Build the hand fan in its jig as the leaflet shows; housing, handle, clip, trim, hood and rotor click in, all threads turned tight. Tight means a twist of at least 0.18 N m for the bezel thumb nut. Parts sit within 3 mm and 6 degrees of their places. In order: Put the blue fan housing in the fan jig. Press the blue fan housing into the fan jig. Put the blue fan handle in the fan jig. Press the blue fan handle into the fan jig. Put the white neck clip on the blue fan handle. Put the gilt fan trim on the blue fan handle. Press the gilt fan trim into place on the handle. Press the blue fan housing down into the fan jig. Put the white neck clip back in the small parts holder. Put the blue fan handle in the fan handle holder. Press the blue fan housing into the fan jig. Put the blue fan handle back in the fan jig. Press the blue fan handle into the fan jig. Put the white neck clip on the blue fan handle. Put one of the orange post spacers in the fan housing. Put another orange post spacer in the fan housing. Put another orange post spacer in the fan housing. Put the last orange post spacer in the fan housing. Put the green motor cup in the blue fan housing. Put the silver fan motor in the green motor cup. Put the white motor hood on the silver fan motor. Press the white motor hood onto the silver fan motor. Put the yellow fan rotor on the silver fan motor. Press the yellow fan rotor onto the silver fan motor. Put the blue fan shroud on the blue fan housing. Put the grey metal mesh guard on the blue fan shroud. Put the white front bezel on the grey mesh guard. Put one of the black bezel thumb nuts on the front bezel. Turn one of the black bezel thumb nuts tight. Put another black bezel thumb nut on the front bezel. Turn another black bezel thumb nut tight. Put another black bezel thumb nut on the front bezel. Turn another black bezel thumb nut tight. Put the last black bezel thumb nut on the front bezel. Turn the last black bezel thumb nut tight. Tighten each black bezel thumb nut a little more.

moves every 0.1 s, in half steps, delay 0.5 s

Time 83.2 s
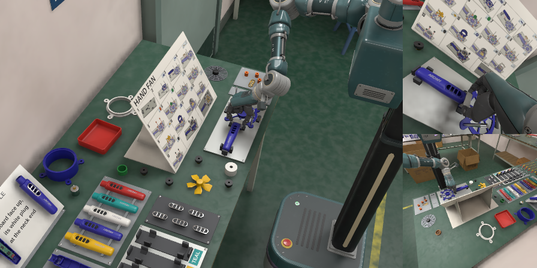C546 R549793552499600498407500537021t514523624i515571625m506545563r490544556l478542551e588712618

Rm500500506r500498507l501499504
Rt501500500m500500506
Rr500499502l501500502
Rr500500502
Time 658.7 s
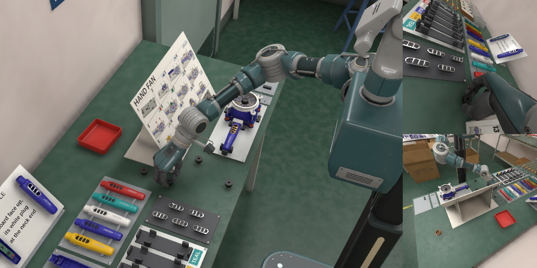C546 R489798486500600500422500438021t515528624i524564626m506562625r490540566l478539560e570724547

R501490498t501510498i499495499m500496498r500500497l501500497e497488503
R501472498r500500497l501501497
R505446504500498500500i500494498r500500497
R512426514500494500500t501510497r500500497l500500498
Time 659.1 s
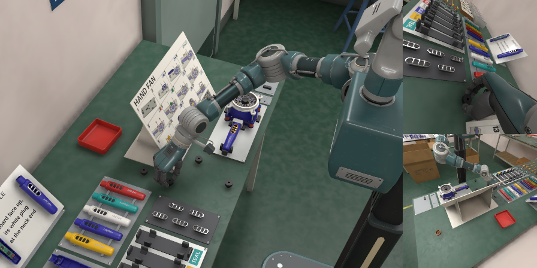C546 R489798486500600500422500438019t515528624i524563626m506561626r490540565l479539559e570724547

R527424535500486500500r500501497l500500498
R543440562500474500500l500500498
R557458580501466498500t501512497i498493498m499495498r500501498l500501498
R562472589501464498500t501513497i498492498m499495498r500501498
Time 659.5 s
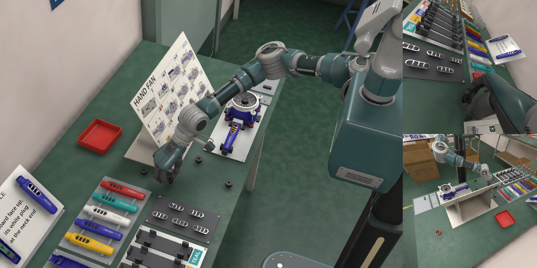C546 R489795486500600500422500438018t515529624i523563626m507561625r490540562l479540555e570722547

R562478589500462500500l500501499
R562482589498462499500r499501499l500501499e561484535
R562480589499462497500t502512496r499501499
R562478591501464498500
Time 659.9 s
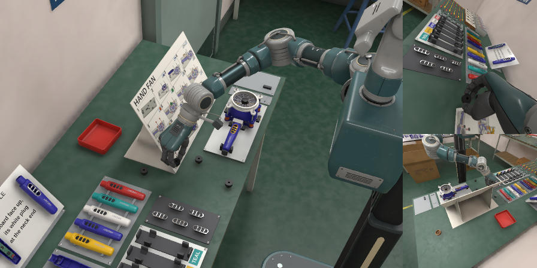C546 R495781496500600500430500428017t515530624i525563625m507561625r490541558l479540553e576715556

R563480592501464498500
R563480592501462498500
R562480591501462498500
R562480591501462498500e534480512
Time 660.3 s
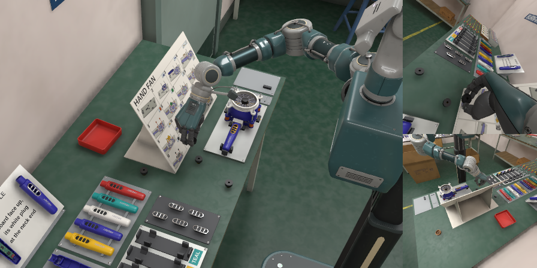C546 R508777514500600500452499413017t515530624i524563626m506560625r490542557l478541551e590711564

R563480592501464498500
R563480592501464498500
R558490585501466498500
R549506570501470498500
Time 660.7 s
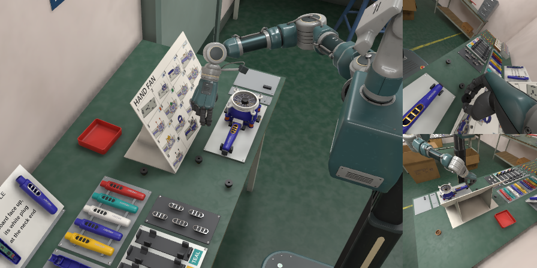C546 R521772534500600500476500403017t515530624i524563626m506560625r490542556l478542551e601708569

R533518546501480498500
R517520522
R507516505503498499500
hold
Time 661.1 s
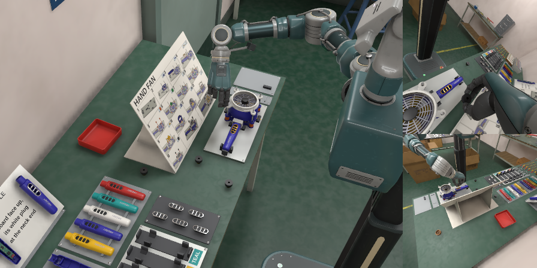C546 R534768553500600500502500400017t515530624i524563626m506560625r490542556l478542551e608705571

hold
hold
Ri498491497m500496498r500501499
hold
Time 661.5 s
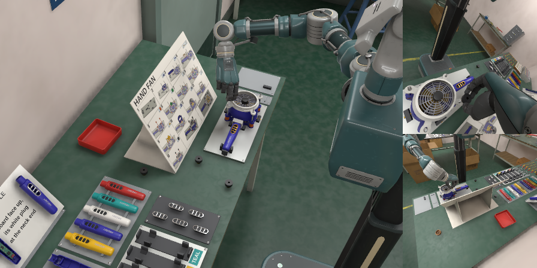C546 R540771561500600499514499401017t515530624i524563626m506560625r490542556l478542551e609705571

hold
R499500497499500497500
R499504497498498495500
R497504497496498494500
R497504497496500494500
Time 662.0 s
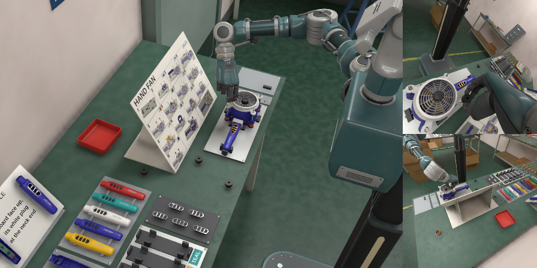C546 R540772561500600500514500401017t515530624i523563626m506560624r490543556l478542551e609705571

R499506497
R501510498499500497500
R501512498499500497500
R502514496e490500498
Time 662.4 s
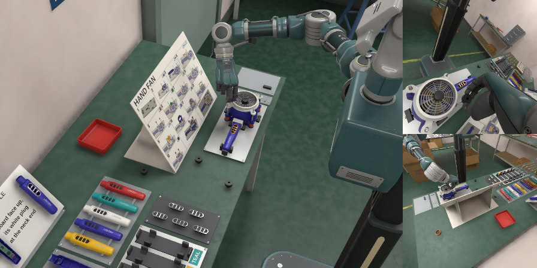C546 R540773561503600499515499401017t515530624i523563626m506560624r490543556l478542551e608706571

R502512496
R501508498
hold
hold
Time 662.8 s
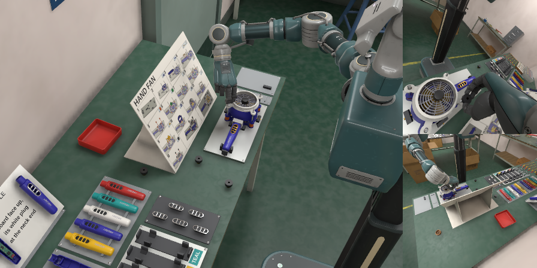C546 R539774561506600497514496401017t515530624i523563626m506560624r490543556l478542551e605707570

hold
hold
hold
Rt500506499i500495499m500499500
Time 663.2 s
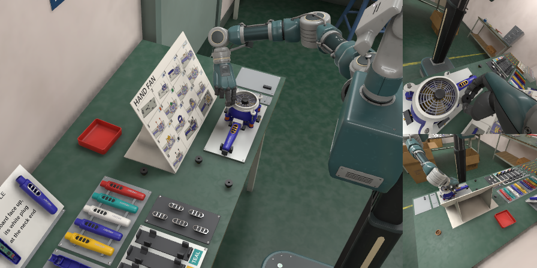C546 R539777561506600497514496401017t515530624i523563626m506560624r490543556l478542551e604707570

Rt499500500i500499500m500499500
Rt500499500i500501500m500501500
Rt500499500i499502500m500502500
R501500498t500498500i499502500m500503500
Rt500497500i500503500m500503500
Rt500496500i500505499m500506500r500499504l500500502
Ri501504499m500506500l500499503
Rr500498507l501498506
hold
R502498496502500501500r500500503l500500503
R503498497503500503500r500500502l500500502
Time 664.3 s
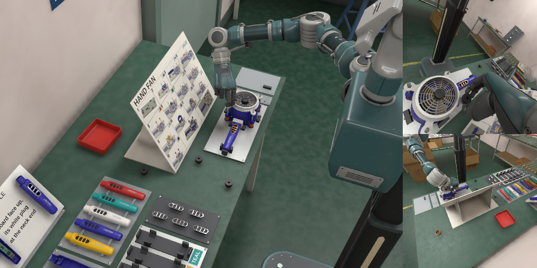C546 R539777561506600497514496401023t515527624i523566626m506563625r490543556l478542551e604708570

R503496497504500506500r500500502l500500502
R505496498504500506500
R505498498504500506500r500500502
R503498497502500505500
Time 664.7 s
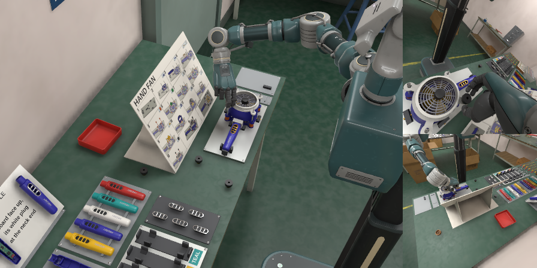C546 R539777561506600497514496401031t515524624i524570625m506569625r490541563l479540556e604708570

Rl501499501
R503498499501500503500
hold
hold
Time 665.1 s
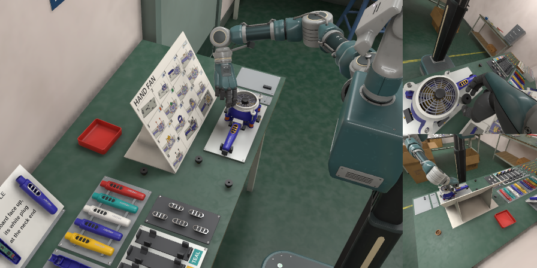C546 R540777561503600499514499401031t515524624i524570625m506569625r490541565l478540559e606707570

hold
Ri500501500
Rt501505500i500499500m500498500r500500499l500501499
Rt500501500m501499500r500499500
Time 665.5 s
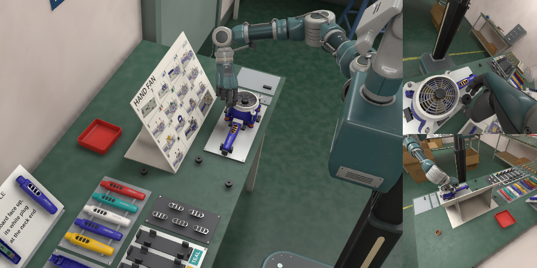C546 R540777561500600500514500401031t515524624i524570625m506569625r490541566l479539560e608706571

Rt500502500i500499500
Rt500507498i499496499m500497499r500500498l500500499
Rt500500501i500501500m500500501r500501500l500499501
R502498496500494500500t500504499i500498500m500498500r500500499l500499500
R502494496500482500500t500496501i500501501m500502501r500500501l500500501
R500494496500464500500
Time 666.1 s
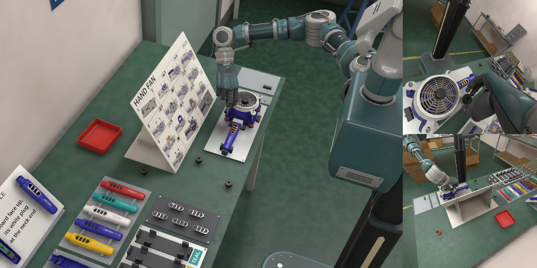C546 R540777561500600500514500401028t515526624i524570625m506568625r490540566l479540559e608706571

R499496497500444500500
R500498496501428498500
R501498498503420499500
R502498496501418498500e452496484
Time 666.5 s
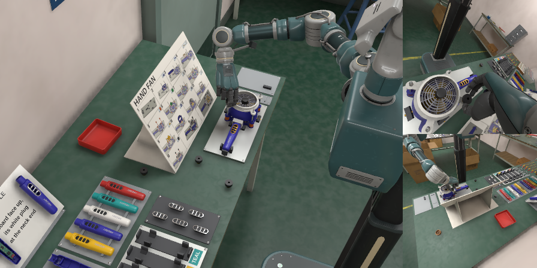C546 R540777561500600500517500402024t515529624i524568625m506567625r490540565l479539559e608706571

R503498497500422500500
R502500496500436500500
R501504498500454500500
R501502498501472498500
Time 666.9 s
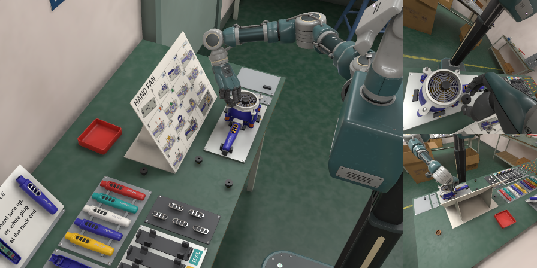C546 R540776561500600500556500417028t515525624i523569625m506568625r490540566l478539560e600707569

hold
R502498496502498501500
hold
hold
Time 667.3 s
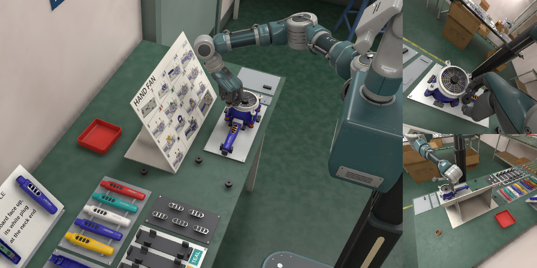C546 R540776561500600500589500455029t515525624i523569625m506568625r490540566l478539560e593707567

R501500498e496490500
Re487476501
Re488464502
Re487464501
